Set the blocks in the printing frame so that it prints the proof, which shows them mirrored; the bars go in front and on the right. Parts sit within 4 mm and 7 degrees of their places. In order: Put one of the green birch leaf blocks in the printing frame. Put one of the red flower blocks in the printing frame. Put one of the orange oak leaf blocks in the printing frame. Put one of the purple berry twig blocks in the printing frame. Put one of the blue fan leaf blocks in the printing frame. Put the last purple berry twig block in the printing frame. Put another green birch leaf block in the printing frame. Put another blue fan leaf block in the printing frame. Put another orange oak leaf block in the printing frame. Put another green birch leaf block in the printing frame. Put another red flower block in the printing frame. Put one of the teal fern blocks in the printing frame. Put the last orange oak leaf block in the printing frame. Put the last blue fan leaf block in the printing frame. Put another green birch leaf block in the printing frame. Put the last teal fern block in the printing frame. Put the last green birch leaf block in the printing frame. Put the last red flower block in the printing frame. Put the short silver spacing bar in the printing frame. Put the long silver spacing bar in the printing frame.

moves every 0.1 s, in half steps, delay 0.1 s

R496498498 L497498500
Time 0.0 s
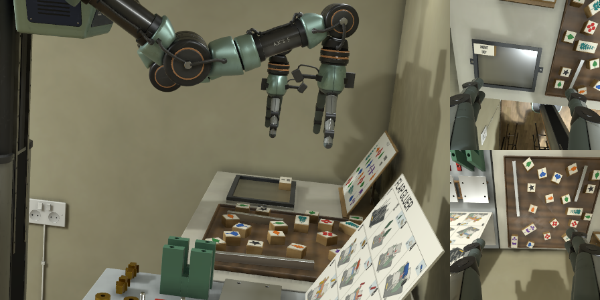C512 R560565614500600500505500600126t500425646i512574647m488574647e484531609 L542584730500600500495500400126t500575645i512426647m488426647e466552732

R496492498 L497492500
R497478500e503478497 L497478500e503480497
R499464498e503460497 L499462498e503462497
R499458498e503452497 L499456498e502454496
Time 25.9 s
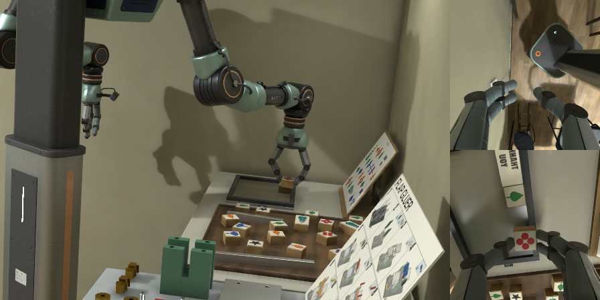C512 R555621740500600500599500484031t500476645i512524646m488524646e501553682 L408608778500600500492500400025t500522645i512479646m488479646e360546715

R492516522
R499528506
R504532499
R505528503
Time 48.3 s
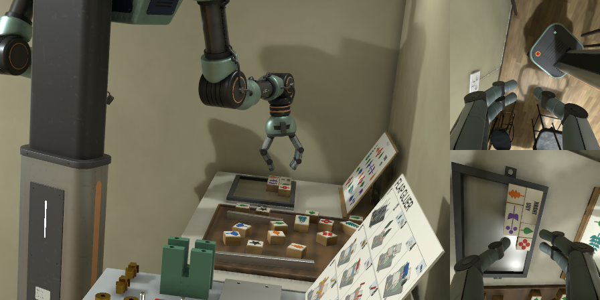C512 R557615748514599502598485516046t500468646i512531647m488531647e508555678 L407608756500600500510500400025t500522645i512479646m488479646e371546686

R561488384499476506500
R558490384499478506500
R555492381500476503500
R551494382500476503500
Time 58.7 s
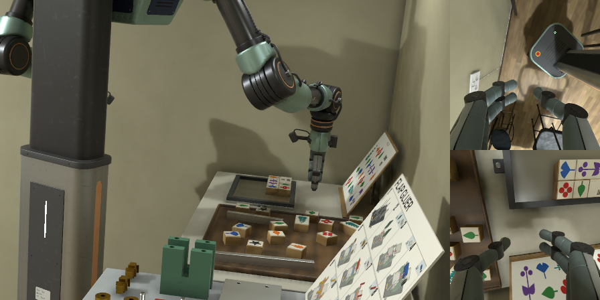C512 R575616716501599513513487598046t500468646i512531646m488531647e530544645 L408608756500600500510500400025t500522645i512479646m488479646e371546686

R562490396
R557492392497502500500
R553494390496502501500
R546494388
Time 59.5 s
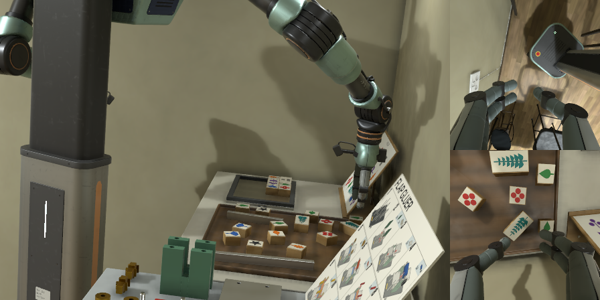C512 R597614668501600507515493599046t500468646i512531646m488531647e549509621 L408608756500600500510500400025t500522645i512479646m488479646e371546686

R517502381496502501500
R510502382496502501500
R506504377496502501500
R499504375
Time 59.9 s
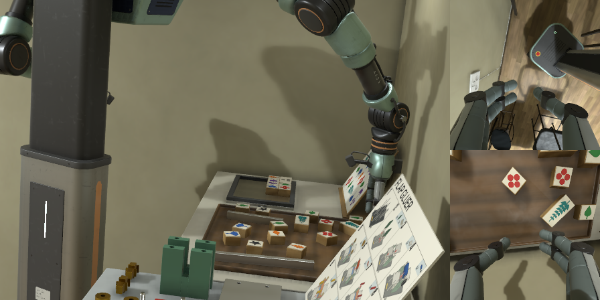C512 R600615643500600505516495599046t500468646i512531646m488531647e552497618 L407608756500600500510500400025t500522645i512479646m488479646e370546686

R494506371496502501500
R486506375
R480508370496502501500
R475510374
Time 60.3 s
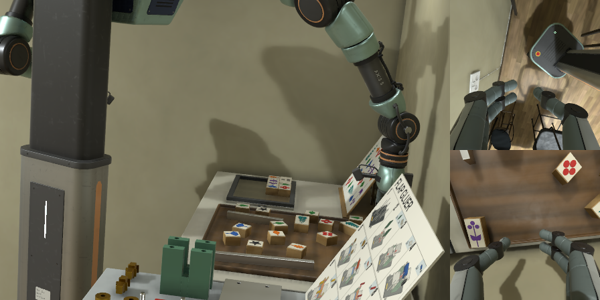C512 R598617617500600502517498598046t500468646i512531646m488531647e550495615 L407608756500600500510500400025t500522645i512479646m488479646e370546686

R473510378496500501500
R477508411497500500500
R484504446497500500500
R491500476
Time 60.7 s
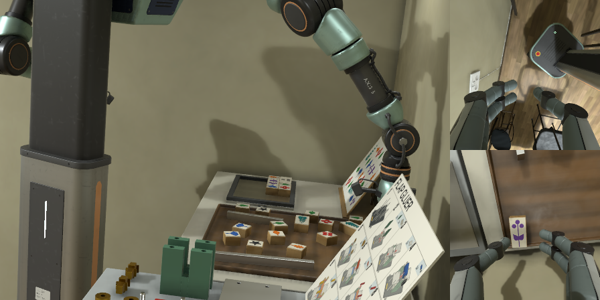C512 R594619597500600501518499598046t500468646i512531646m488531647e544501610 L407608756500600500510500400025t500522645i512479646m488479646e370546686

hold
hold
hold
R502522499
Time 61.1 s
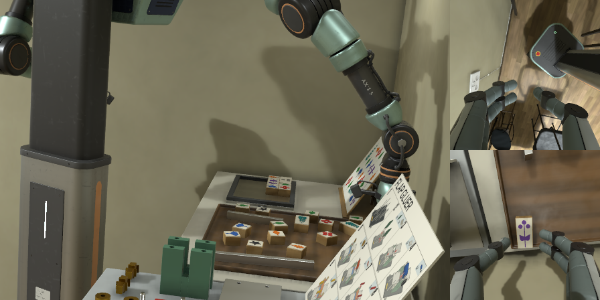C512 R594619596500600500517500598046t500468646i512531646m488531647e543501610 L407608756500600500510500400025t500522645i512479646m488479646e370546686

R503546497
R498554501500502500500
R498540501t500504500i500496500m500496500
R497524503t500505500i500495500m500495500
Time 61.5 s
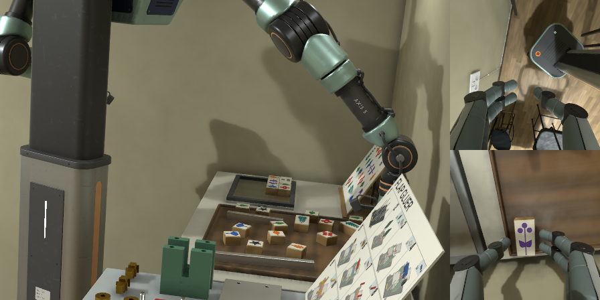C512 R594629596499600500518500598045t500468646i512530646m488530647e539516615 L407608756500600500510500400025t500522645i512479646m488479646e370546686

R497510503t500505500m500495500
Rt500505500i500495500m500495500
Rt500503500i500498500m500498500
Rt500510497i500493498m500492498
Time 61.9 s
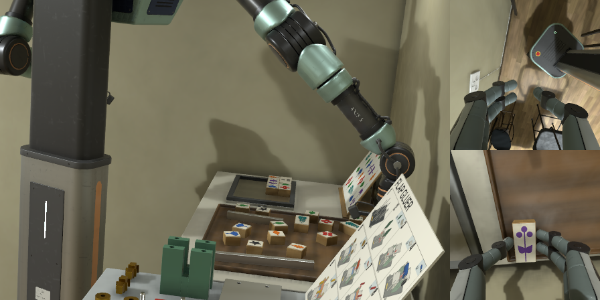C512 R594630596500600500518500598034t500474646i512525646m488525647e539518617 L407608756500600500510500400025t500522645i512479646m488479646e370546686

R500494500t500516494i500488496m500488496
R500482500t500516494i500487496m500487496
R500468500t500515495i500488497m500488497
R500454500t500514496
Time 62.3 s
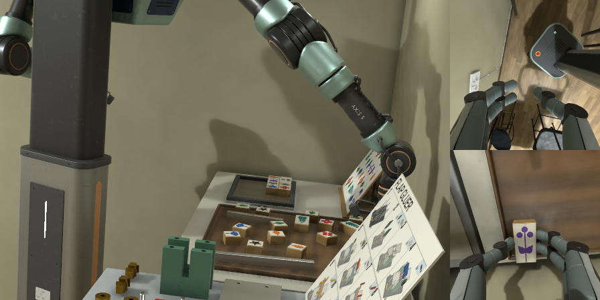C512 R595628596500600500518500598030t500476645i512524646m488524646e540514614 L408608756499600500510500400025t500522645i512479646m488479646e370546686

R498452501
R497466503t500513496i500489497m500489497
R497484503i500490498m500490497
Rt500512497i500491498
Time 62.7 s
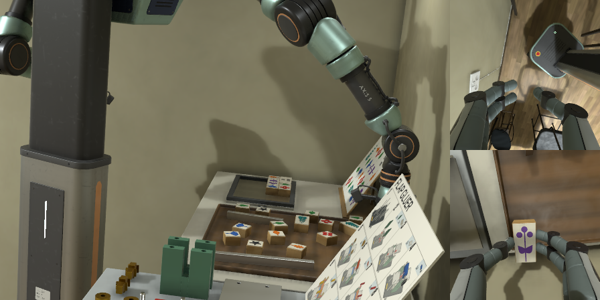C512 R594621596500600500518500598030t500476645i512524646m488523646e542504610 L407608756500600500510500400025t500522645i512479646m488479646e370546686

Rt500511497m500491498
R497498505t500510497i500492498m500492498
R497496528
R497494559t500509497i500493498m500493498
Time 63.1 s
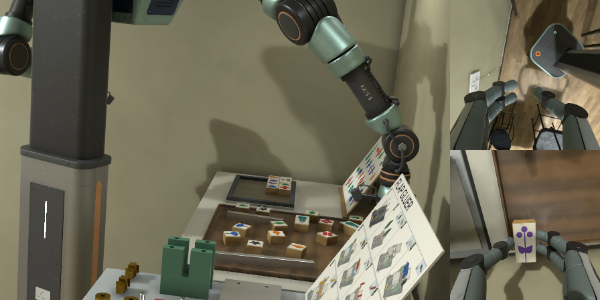C512 R594621598500600500518500598031t500476645i512524646m488524646e543503610 L407608756500600500510500400025t500522645i512479646m488479646e370546686

R495492596500498500500
R491490623
R488490635
R484490636
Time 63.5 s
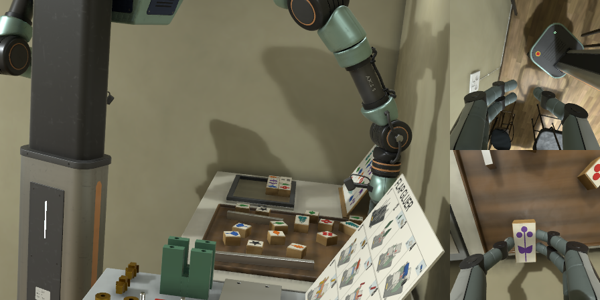C512 R593620621500600500517500599031t500476645i512524646m488524646e550495614 L407608756500600500510500400025t500522645i512479646m488479646e370546686

R481492636500498500500
R479492633
R476494633
R475494631503500500500
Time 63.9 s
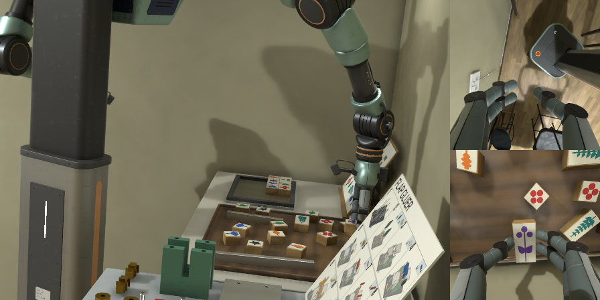C512 R589619648500600499516501599031t500476645i512524646m488524646e551498617 L407608756499600500510500400025t500522645i512479646m488479646e371546686

R472494631
R469494630
R467496627499498498500
R462498625
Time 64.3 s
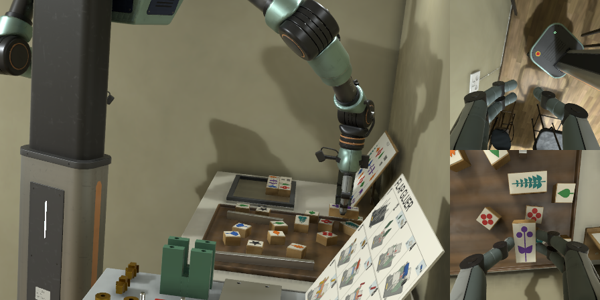C512 R583618675499600500515500599031t500476645i512524646m488524646e543518621 L407608756499600500510500400025t500522645i512479646m488479646e371546686

R458498626
R455498626502498499500
R453498623
R450500623500498500500
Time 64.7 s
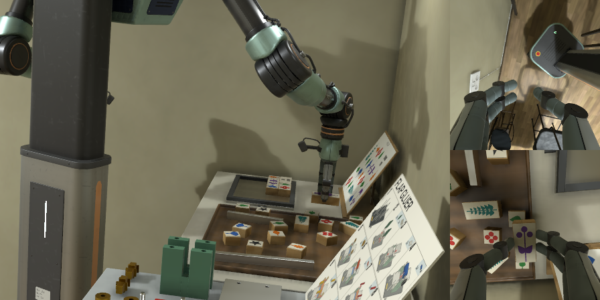C512 R574618701500600501514499599031t500476645i512524646m488524646e533539636 L407608756499600500510500400025t500522645i512479646m488479646e371546686

R447500620
R443500623
R440500620
R437502620500498500500
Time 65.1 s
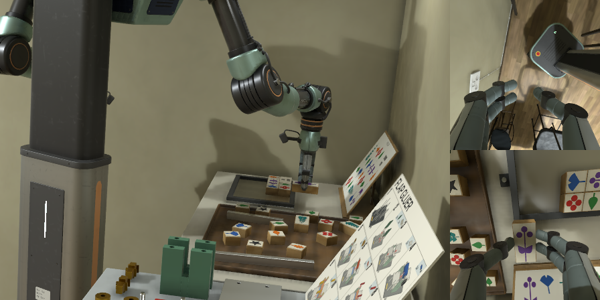C512 R563619726499600500514500599031t500476645i512524646m488524646e521551659 L407608756499600500510500400025t500522645i512479646m488479646e371546686

R435502617
R432502616502498499500
R429504616
R428504612
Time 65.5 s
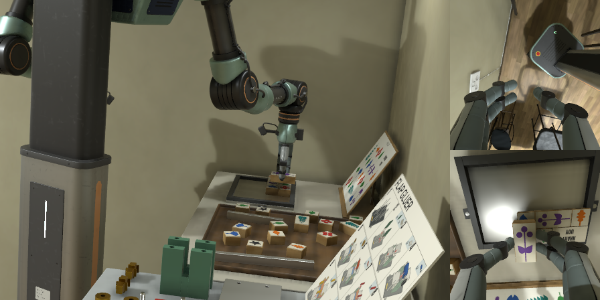C512 R550620750500600500512500599031t500476645i512524646m488524646e509554682 L407608756499600500510500400025t500522645i512479646m488479646e371546686

R426504609500498500500
R428504599
R443502576
R467502545
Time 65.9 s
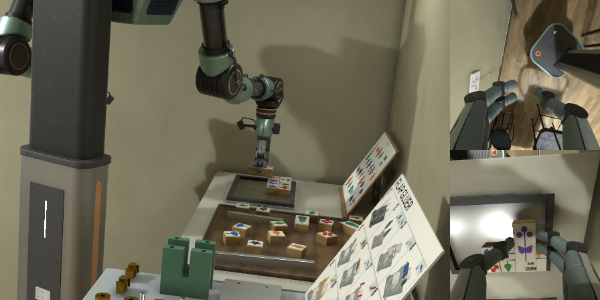C512 R536621770500600500511500599031t500476645i512524646m488524646e501549700 L407608756500600500510500400025t500522645i512479646m488479646e371546686

R485514520
R498528504
R506534501
R508528504
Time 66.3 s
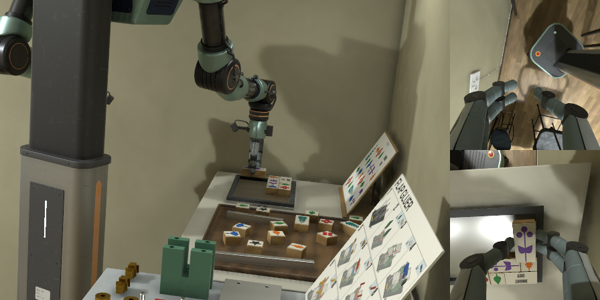C512 R535626774500600500511500599031t500476645i512524646m488524646e502547704 L407608756500600500510500400025t500522645i512479646m488479646e371546686

R507518502
R505510503
R504504502
R504500502t500507498i500495499m500495499
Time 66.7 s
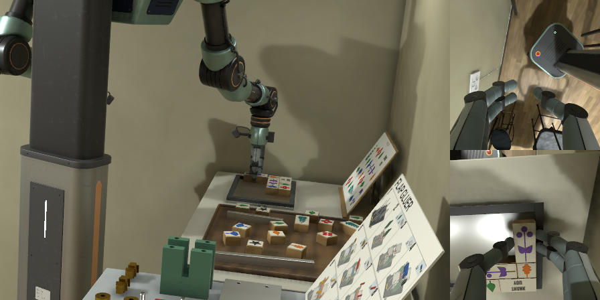C512 R536629774500600500511500599031t500476645i512524646m488524646e504545706 L407608756500600500510500400025t500522645i512479646m488479646e371546686

Rt500502500i500498500m500498500
Rt500499500i500501500m500501500
R500498500t500498500i500502500m500502500
R499496498t500497500i500504500m500504500
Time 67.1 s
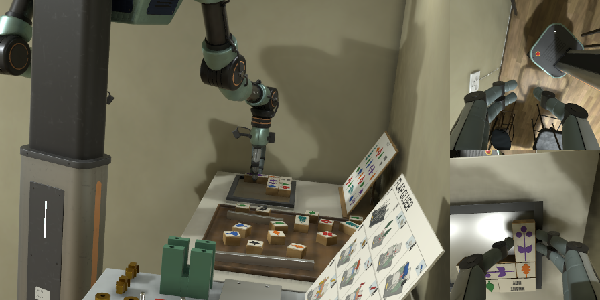C512 R536629775500600500512500599034t500473646i512525646m488525647e504545706 L407608756500600500510500400025t500522645i512479646m488479646e371546686

R497488497t500497500i500504500m500504500
R497476497
R499462498t500498500i500502500m500502500
R497454497
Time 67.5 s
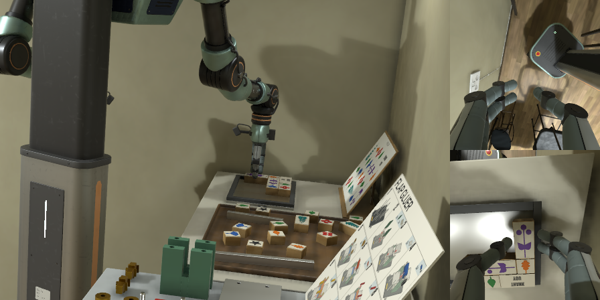C512 R536625775500600500512500599041t500470646i512529646m488528647e503546705 L407608756500600500510500400025t500522645i512479646m488479646e371546686

R497466497i500501500m500501500
hold
hold
hold
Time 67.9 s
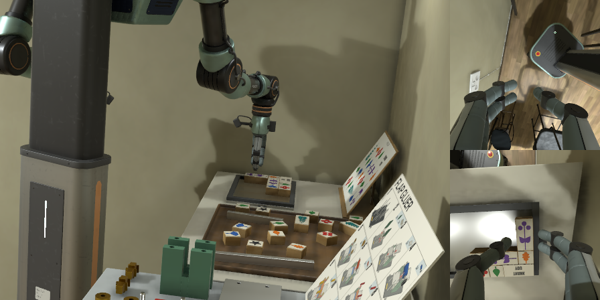C512 R536621775500600500511500599042t500470646i512529646m488529647e502547704 L407608756500600500510500400025t500522645i512479646m488479646e371546686

hold
hold
R500498497
R502498496
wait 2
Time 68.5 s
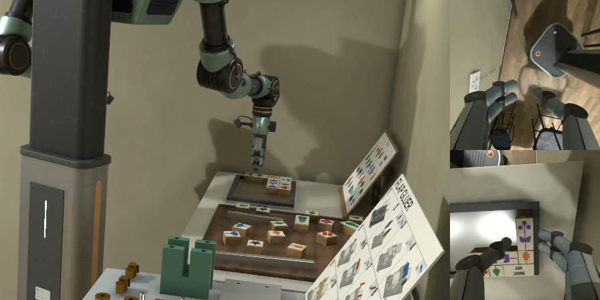C512 R536621774500600500511500599043t500470646i512529646m488529647e502547704 L407608756500600500510500400025t500522645i512479646m488479646e371546686

hold
R509492472500488500500t500498500i500502500m500502500
R520486442500476500500
R536482407500462500500
R548478387500452500500
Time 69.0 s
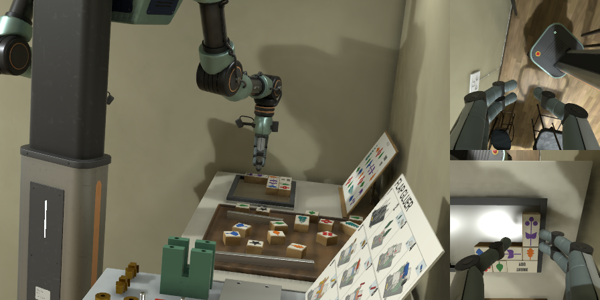C512 R539619767500600500500500600045t500468646i512531646m488531647e503551695 L407608756500600500510500400025t500522645i512479646m488479646e371546686

R557480377500446500500
R563482374500446500500
R567486379500446500500
R568490384500446500500
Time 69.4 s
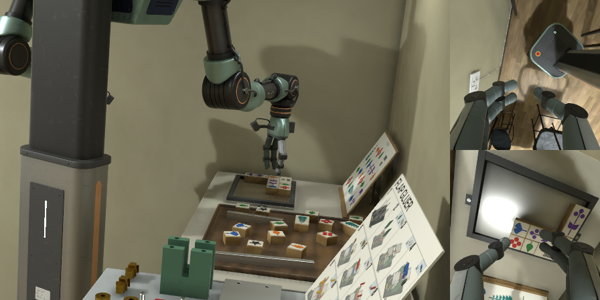C512 R551616742500600500464500593046t500468646i512531646m488531647e512555671 L407608756500600500510500400025t500522645i512479646m488479646e371546686

R573494387500444500500
R577496389500444500500
R581500393500446500500
R584504394499446498500
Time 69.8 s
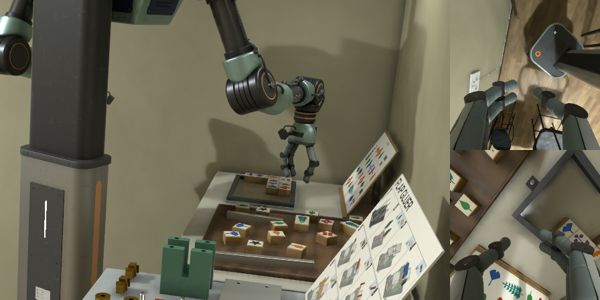C512 R566615720500600501431499572046t500468646i512531646m488531647e527547650 L407608756500600500510500400025t500522645i512479646m488479646e371546686

R589508397499446498500
R591510403500446500500
R591512409500448500500
R590514414500450500500
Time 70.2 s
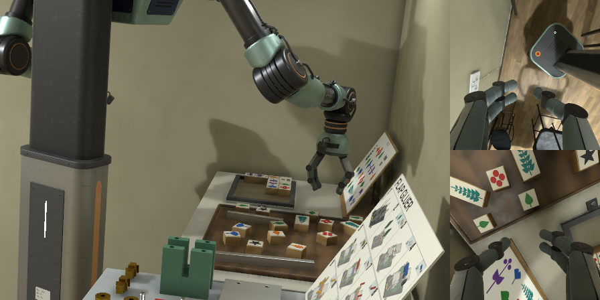C512 R585617699499600500409499541046t500468646i512531646m488531647e539535638 L407608756500600500510500400025t500522645i512479646m488479646e371546686

R566512439500462500500
R543506460499476498500
R517502483499488498500
hold
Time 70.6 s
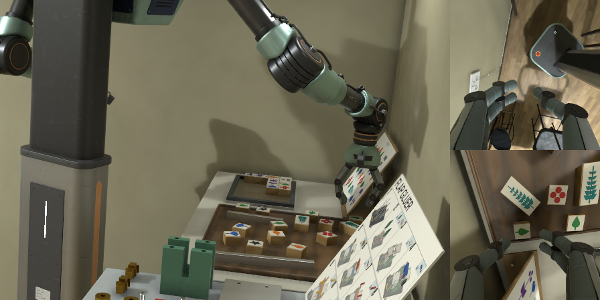C512 R598619688499600500402499519046t500468646i512531646m488531647e543532638 L408608756499600500510500400025t500522645i512479646m488479646e371546686

hold
hold
hold
hold
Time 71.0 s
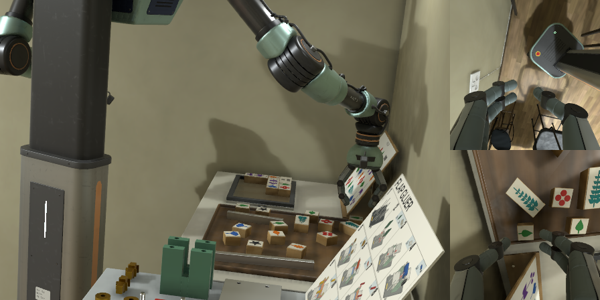C512 R598619687500600500402500518046t500468646i512531646m488531647e543532639 L408608756499600500510500400025t500522645i512479646m488479646e371546686

hold
R496498501
hold
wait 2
R497522500
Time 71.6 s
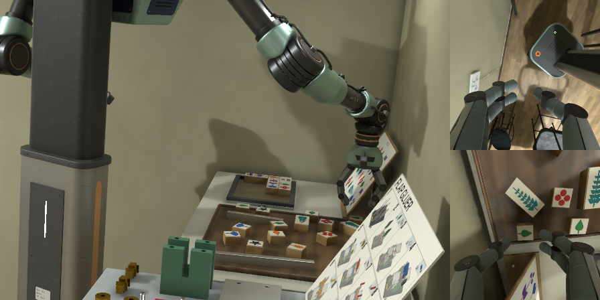C512 R598620688500600500402500518046t500468646i512531646m488531647e543532639 L408608756500600500510500400025t500522645i512479646m488479646e371546686

R496548501
R494554502
R497538503t500504500i500496500m500496500
R498522501t500505500i500495500m500495500
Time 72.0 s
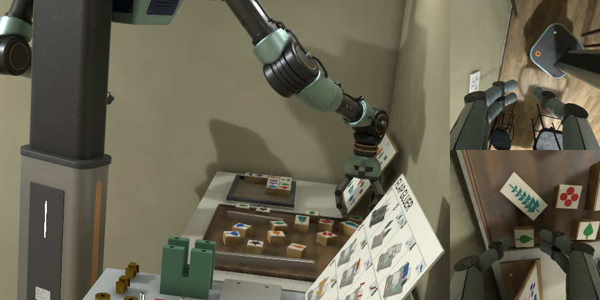C512 R598628688499600500402499519046t500468646i512531646m488531647e540537645 L408608756500600500510500400025t500522645i512479646m488479646e371546686

R499510498t500505500i500495500m500495500
R499502498t500505500i500495500m500495500
Ri500498500m500498500
Rt500510497i500493498m500492498
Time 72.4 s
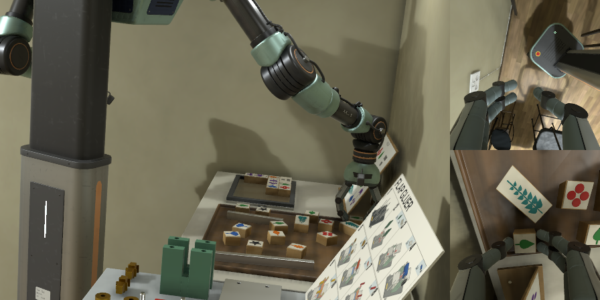C512 R598631688499600500402500518034t500474646i512525647m488525647e540538646 L408608756500600500510500400025t500522645i512479646m488479646e371546686

R497494500t500516495i500488497m500488497
R497482500
R497468500
R499454498t500512496i500490497m500490497
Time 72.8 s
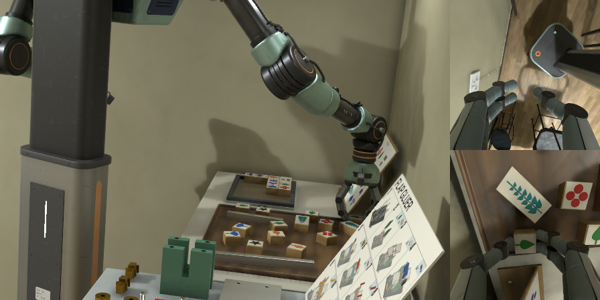C512 R598629688500600500402500518030t500476645i512524646m488524646e540536644 L408608756499600500510500400025t500522645i512479646m488479646e371546686

R499450498t500511497i500491498m500491498
R497466500t500510497i500492498m500492498
Rt500509497
Ri500493498m500493498
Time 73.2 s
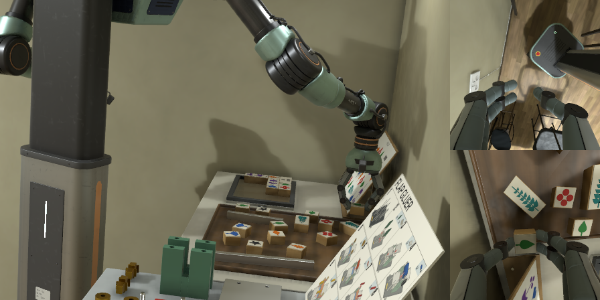C512 R598621688500600500402500518031t500476645i512524646m488524646e542533639 L407608756499600500510500400025t500522645i512479646m488479646e371546686

Rt500508497
R495496504500502500500
R476494514500514500500
R448490531502526499500t500510497i500492498m500492498
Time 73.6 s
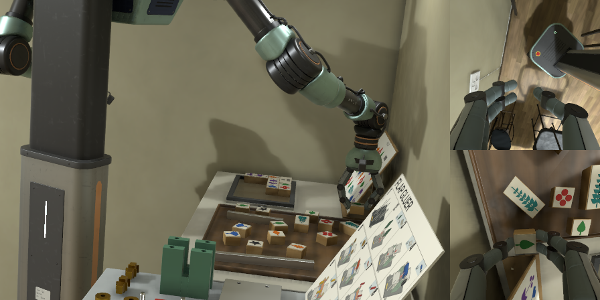C512 R597621688499600500402500520031t500476645i512524646m488524646e542533639 L408608756499600500510500400025t500522645i512479646m488479646e371546686

R417488554500542500500t500511497m500491498
R400486573500554500500i500491498
R394488585500562500500
R394490591500564500500
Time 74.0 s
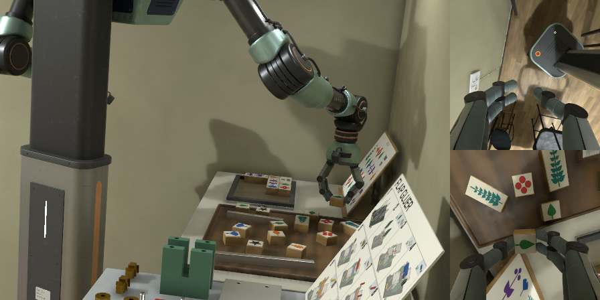C512 R580619700500600500413500549031t500476645i512524646m488524646e533540640 L407608756499600500510500400025t500522645i512479646m488479646e371546686

R403492594500562500500
R407496598500562500500t500510497i500493498m500492498
R412498602500564500500m500493498
R415500608501564502500
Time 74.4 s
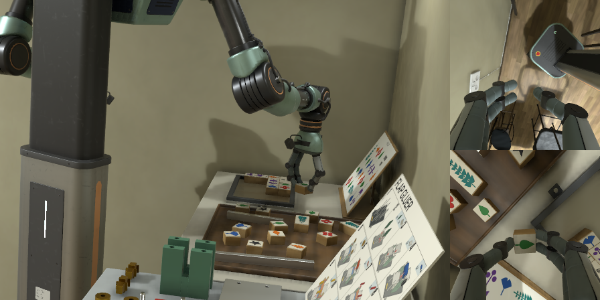C512 R561619720500600500443500582031t500476645i512524646m488523646e518552655 L407608756499600500510500400025t500522645i512479646m488479646e371546686

R421504610500562500500t500509498
R425508614500562500500
R429508616500562500500
R441508609500556500500
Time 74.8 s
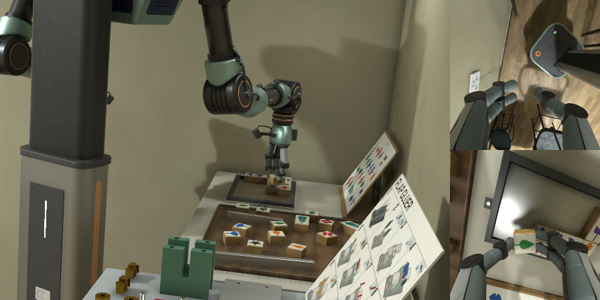C512 R545620743500600500484500599031t500475645i512524646m488523646e504556677 L407608756500600500510500400025t500522645i512479646m488479646e371546686

R457506584500542500500i500494498m500494498
R475508551500526500500t500508498
R491518520502514499500i500494499
R499528506
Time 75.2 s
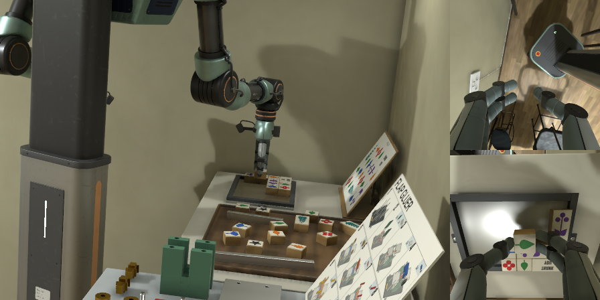C512 R537622758500600499510501599031t500475645i512524646m488524646e500554690 L407608756500600500510500400025t500522645i512479646m488479646e371546686

R503532497
R503528497
R503520497
R502512499t500506498i500496499m500496499
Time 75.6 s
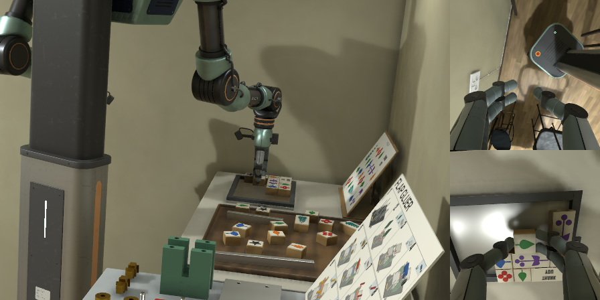C512 R538628758500600500512500599031t500475645i512524647m488524646e501553690 L407608756500600500510500400025t500522645i512479646m488479646e371546686

R502504499t500502500i500498500m500499500
R499500498t500499500i500501500m500501500
R499498498504500499500t500498500i500502500m500502500
R497498497510500500500t500497500i500504500m500503500
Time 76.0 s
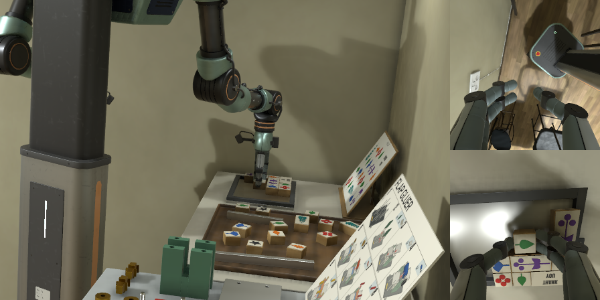C512 R538630758500600500512500599034t500474646i512525647m488525647e501553690 L407608756500600500510500400025t500522645i512479646m488479646e371546686

R498494494520500499500t500496500i500504500m500504500
R497492493530500496500m500503500
R494492492535500495500
R495492497535500495500
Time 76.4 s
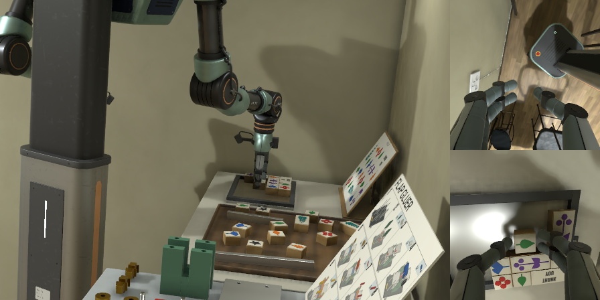C512 R538629758501599513512487599041t500471646i512529647m488528647e499555683 L407608756500600500510500400025t500522645i512479646m488479646e371546686

R502494512524500498500
R509496527
R512498534
R511498532
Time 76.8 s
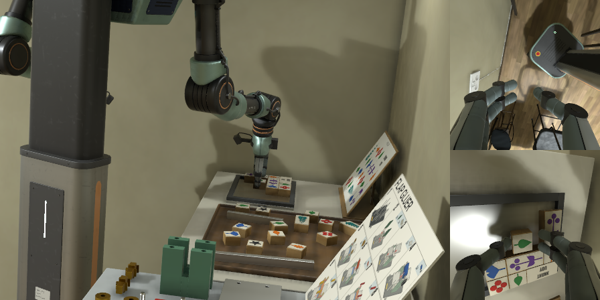C512 R538628762503596529511470595042t500470646i512529647m488529647e498556678 L407608756500600500510500400025t500522645i512479646m488479646e371546686

R506498521
R503498507
R500492497
R499482493497500500500
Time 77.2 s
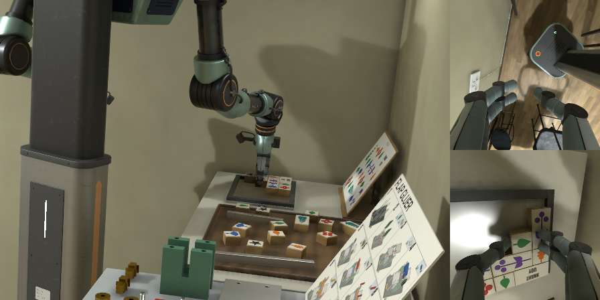C512 R540628765503596529511471595043t500469646i512529647m488529647e500556681 L407608756500600500510500400025t500522645i512479646m488479646e371546686

R498452494486500501500
R497426497474500503500
R500440500478500502500
R499476498
